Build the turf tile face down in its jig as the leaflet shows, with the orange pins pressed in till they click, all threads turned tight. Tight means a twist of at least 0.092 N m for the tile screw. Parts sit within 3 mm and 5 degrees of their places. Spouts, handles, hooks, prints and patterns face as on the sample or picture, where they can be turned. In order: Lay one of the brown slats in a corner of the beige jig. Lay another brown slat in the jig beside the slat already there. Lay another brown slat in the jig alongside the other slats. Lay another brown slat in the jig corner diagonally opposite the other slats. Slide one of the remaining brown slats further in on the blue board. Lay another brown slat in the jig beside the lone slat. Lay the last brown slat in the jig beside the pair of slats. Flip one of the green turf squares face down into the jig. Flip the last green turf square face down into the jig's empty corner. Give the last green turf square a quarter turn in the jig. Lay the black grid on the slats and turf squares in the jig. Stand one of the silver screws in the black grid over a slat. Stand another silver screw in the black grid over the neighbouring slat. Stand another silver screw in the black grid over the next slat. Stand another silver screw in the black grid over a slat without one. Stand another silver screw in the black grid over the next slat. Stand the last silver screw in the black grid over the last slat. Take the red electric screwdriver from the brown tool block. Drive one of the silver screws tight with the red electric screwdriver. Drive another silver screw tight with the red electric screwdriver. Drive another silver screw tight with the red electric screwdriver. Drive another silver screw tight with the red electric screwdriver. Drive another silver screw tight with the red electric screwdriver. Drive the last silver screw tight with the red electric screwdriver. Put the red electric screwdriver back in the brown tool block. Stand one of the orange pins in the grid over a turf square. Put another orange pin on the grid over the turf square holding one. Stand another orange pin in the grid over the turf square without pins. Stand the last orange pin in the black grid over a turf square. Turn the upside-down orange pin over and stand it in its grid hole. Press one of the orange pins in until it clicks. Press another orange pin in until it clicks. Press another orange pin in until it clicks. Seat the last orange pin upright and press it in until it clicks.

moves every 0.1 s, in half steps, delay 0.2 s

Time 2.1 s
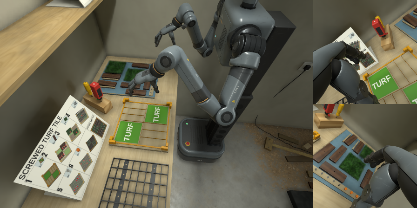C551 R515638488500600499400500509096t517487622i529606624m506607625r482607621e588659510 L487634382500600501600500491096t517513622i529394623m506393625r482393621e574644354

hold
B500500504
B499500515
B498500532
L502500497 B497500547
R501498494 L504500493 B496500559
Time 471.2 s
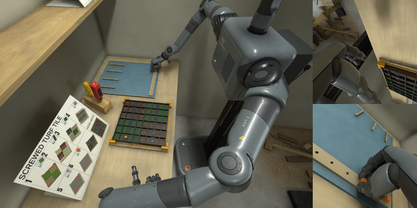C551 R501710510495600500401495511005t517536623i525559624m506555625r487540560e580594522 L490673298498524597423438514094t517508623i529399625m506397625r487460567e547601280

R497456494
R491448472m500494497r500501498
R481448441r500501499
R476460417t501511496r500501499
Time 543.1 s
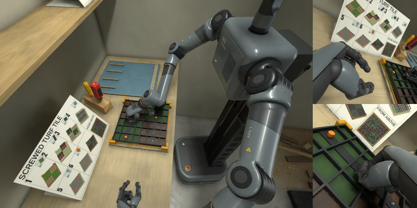C551 R466709385492600497402492484000t538567596i525544564m506540565r487537560e531637468 L477679288512540591598482495011t517473623i525435625m506456575r487460567e562612276

Rt498494509i500500499
Rt498494510
Rt498493511
Rt497492512i500500498
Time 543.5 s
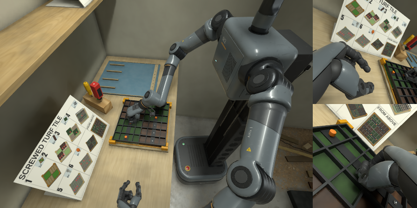C551 R467710384491600496402491484000t538567596i525544564m506540565r487537560e532638468 L477679289512540591598482495011t517473623i525435625m506456575r487460567e562612276

Rt497491513i500499499
Rt497490514
Ri500499499
Rt497490515
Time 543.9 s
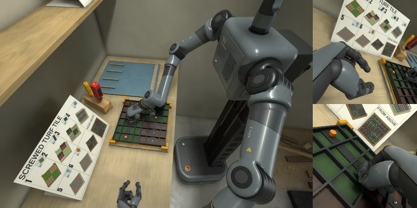C551 R467710384491599496402490484000t537567596i525545564m506540565r487537560e532638468 L477679289512540591598482495011t517473623i525435625m506456575r487460567e562612276

Rt496488515
R501532510t496487516i500500499
R501518510t496485517
R501500510t496484517e491490504
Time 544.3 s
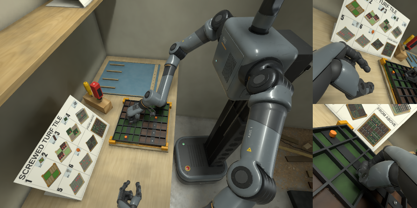C551 R467710384491599496402490484000t537568597i525545564m506540565r487537560e532638468 L477679289512540591598482495011t517473623i525435625m506456575r487460567e562612276

R502484508t496484516e489484507
R502478489t496486512i500500499e487488490
R499480453i500500499e483496458
R494486423501500498500i500499499e480500431
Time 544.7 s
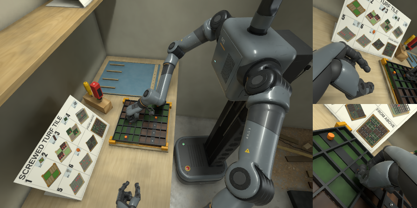C551 R466707385493600498402493484000t536561608i525546564m506540565r487537560e531636470 L476680288512540591598482495011t517473623i525435625m506456575r487460567e562612276

R489490411t503504495e483500418
R491492419t505509490e488498424
R495494441t504510489i500499501e494496443
R497496468t502507492i500499501
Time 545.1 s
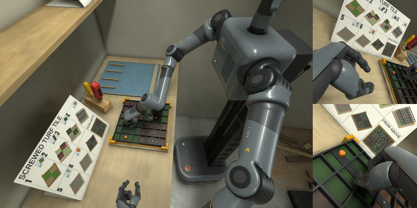C551 R465704371494600499401494484000t534552615i525545562m506540565r487537560e527636457 L476679288512540591598482495011t517473623i525435625m506456575r487460567e562612276

R499498490t500502498i500500499
Rt500502498i500499500
R500500500t500502498
Rt500503498i500499500
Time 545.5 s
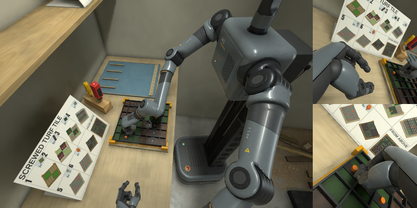C551 R464703362494600499401494484000t538561604i525544563m506540565r487537560e526635449 L476679288512540591598482495011t517473623i525435625m506456575r487460567e562612276

Ri500499500
R500502500
R498508496
R496514491i500499501
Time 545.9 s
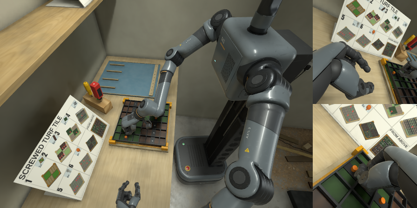C551 R464703362494600499402494484000t538562604i525543562m506540565r487537560e526635449 L476679288512540591598482495011t517473623i525435625m506456575r487460567e562612276

R494518490
R496520491
R500522496t499503498
R503522499
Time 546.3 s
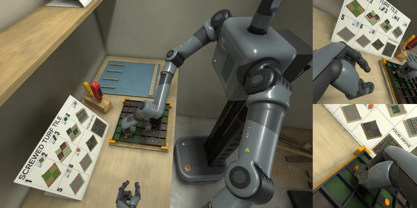C551 R463705361494600499402494484000t538562604i525543563m506540565r487537560e527635446 L476679288512540591598482495011t517473623i525435625m506456575r487460567e562612276

R503526502
R503532502
R502536501
R500536500
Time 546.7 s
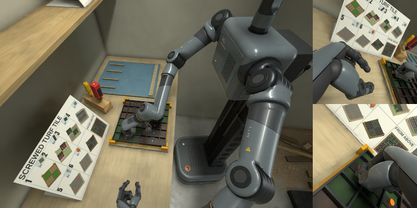C551 R463708360493600498402493484000t537565600i525543563m506540565r487537560e528636444 L477679289512540591598482495011t517473623i525435625m506456575r487460567e562612276

R499538502t500499504
R499540502t500499505i500499501
Rt500499506
Rt500498507i500499500
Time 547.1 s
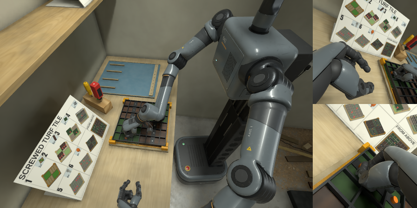C551 R464710360491600497402491484000t537566597i525544562m506540565r487537560e529637444 L477679289512540591598482495011t517473623i525435625m506456575r487460567e562612276

R498538499t500498508i500499500 L491506495
Rt500497509i500500499
R497536501
R497526501t500496511
R497512501t500495511
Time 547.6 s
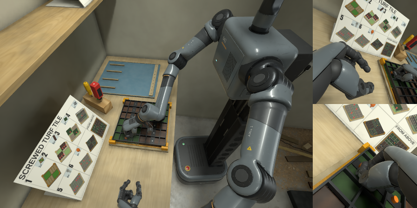C551 R464710360490599496402490484000t537567597i525545562m506540565r487537560e529638444 L477678289512540591598482495011t517473623i525435625m506456575r487460567e562612276

R497496501t500494511e490490501
R503484502t500493509e489488507
R522478515t500493508i500499499e496494528
R541478533e503502550 L502498501
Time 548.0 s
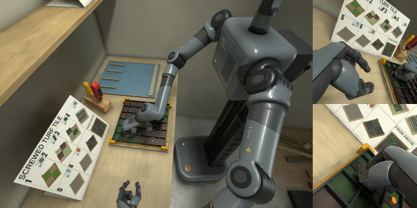C551 R464708360492600497402492484000t537565603i525546562m506540565r487537560e528637445 L476679288512540591598482495011t517473623i525435625m506456575r487460567e562612276

R554484550t500501499e510508566 L502498504
R562494557t500503496i500499499e517510570
R563498555t500504495 L498500503
R562498552t500503497i500499500
